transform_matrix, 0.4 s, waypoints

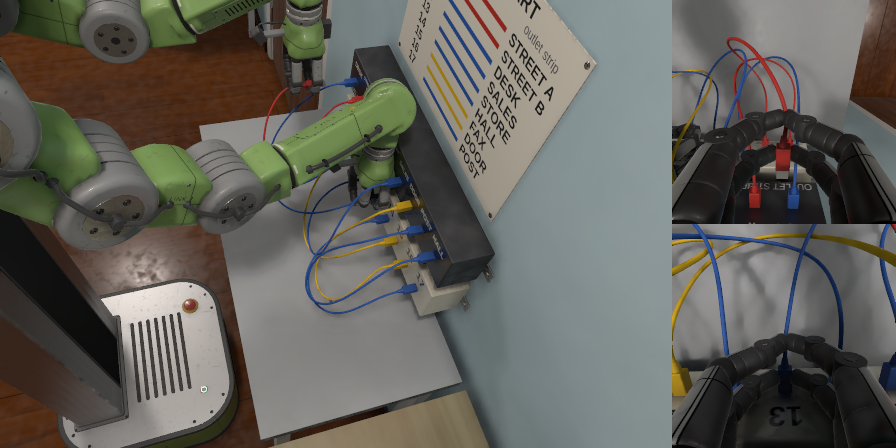R 556 -12 116, -1 0 -100, 2 100 0, 0, tips 19 -2 146, 18 7 146, -18 12 145, -18 -11 145. L 471 181 258, 1 0 -100, 1 100 0, 0, tips 19 4 146, 18 -5 146, -18 -12 146, -18 11 146. Base. Camera 256 -530 925, 23 49 -84, 95 -29 10
right matrix: -1.000 0.021 -0.010 0.556 0.021 1.000 0.002 -0.012 0.010 0.002 -1.000 0.116; gripper: 0.000; thumb: 0.019 -0.002 0.146; index: 0.018 0.007 0.146; middle: -0.018 0.012 0.145; ring: -0.018 -0.011 0.145
left matrix: -1.000 0.009 0.006 0.471 0.009 1.000 0.003 0.181 -0.006 0.003 -1.000 0.258; gripper: 0.000; thumb: 0.019 0.004 0.146; index: 0.018 -0.005 0.146; middle: -0.018 -0.012 0.146; ring: -0.018 0.011 0.146
base: 0.000 0.000 0.000

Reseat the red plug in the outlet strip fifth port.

right matrix: -1.000 0.020 -0.011 0.556 0.020 1.000 0.002 -0.012 0.011 0.002 -1.000 0.116; thumb: 0.019 0.029 0.124; index: 0.018 -0.036 0.112; middle: -0.018 -0.030 0.115; ring: -0.018 0.030 0.115
left matrix: -1.000 0.009 0.006 0.471 0.009 1.000 0.004 0.181 -0.006 0.004 -1.000 0.257; thumb: 0.019 -0.027 0.123; index: 0.018 0.038 0.111; middle: -0.018 0.031 0.114; ring: -0.018 -0.033 0.114
